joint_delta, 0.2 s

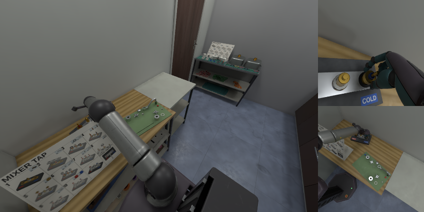R joints 1 65 -7 50 3 27 12, 815 -47 76, 4 7 -100, 97 -26 2, 7, tips -4 30 125, 31 60 125, 7 45 69, -10 42 61, -21 41 56. Torso joints 685. Base. Camera -4 89 756, 46 -56 -68, -77 -64 0

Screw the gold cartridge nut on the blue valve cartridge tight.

R499501499499500500501493t512509500i495492498l500500500 B500500500
